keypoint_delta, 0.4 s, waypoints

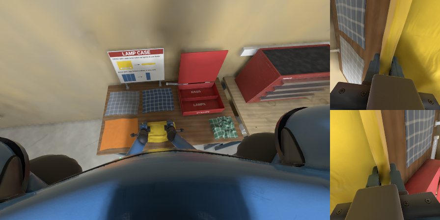R 33 891 337, -8 71 70, -7 -71 70, 24. L -165 891 317, -7 71 71, 8 71 -70, 24. Base. Head -6 63. Camera 920, 0 89 46, 100 0 0

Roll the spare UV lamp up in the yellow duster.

R502500494500497504501504497 L502500494499497504500504496 B504501500
